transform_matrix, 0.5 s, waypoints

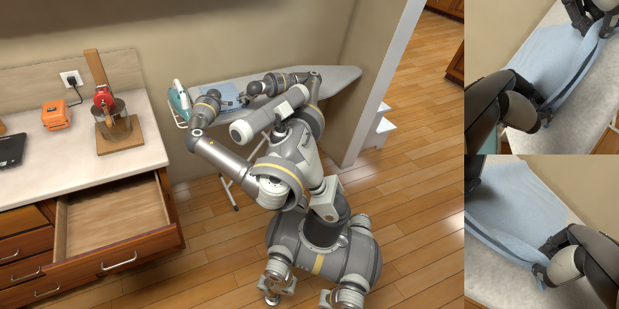R 582 -392 895, 5 -5 -100, 67 -74 7, 3, tips 13 36 102, 18 52 105, 4 52 105, -10 47 103, -23 48 92. L 682 -293 894, 3 -7 -100, -43 90 -8, 0, tips 15 -34 102, 15 -50 105, 5 -36 55, -8 -34 50, -18 -33 45. Camera 137 764 1768, 28 -65 -71, -92 -40 0
right matrix: 0.737 0.674 0.049 0.582 0.676 -0.735 -0.046 -0.392 0.005 0.068 -0.998 0.895; gripper: 0.003; thumb: 0.013 0.036 0.102; index: 0.018 0.052 0.105; middle: 0.004 0.052 0.105; ring: -0.010 0.047 0.103; little: -0.023 0.048 0.092
left matrix: -0.903 -0.427 0.035 0.682 -0.429 0.900 -0.074 -0.293 0.001 -0.082 -0.997 0.894; gripper: 0.000; thumb: 0.015 -0.034 0.102; index: 0.015 -0.050 0.105; middle: 0.005 -0.036 0.055; ring: -0.008 -0.034 0.050; little: -0.018 -0.033 0.045

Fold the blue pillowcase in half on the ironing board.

right matrix: 0.742 0.669 0.041 0.581 0.670 -0.741 -0.050 -0.392 -0.003 0.064 -0.998 0.893; gripper: 0.000; thumb: 0.015 0.047 0.096; index: 0.017 0.040 0.101; middle: 0.004 0.047 0.103; ring: -0.010 0.046 0.102
left matrix: -0.904 -0.427 0.032 0.682 -0.428 0.901 -0.069 -0.292 0.001 -0.076 -0.997 0.892; thumb: 0.015 -0.047 0.096; index: 0.017 -0.031 0.097; middle: 0.005 -0.037 0.053; ring: -0.009 -0.035 0.047; little: -0.018 -0.035 0.043
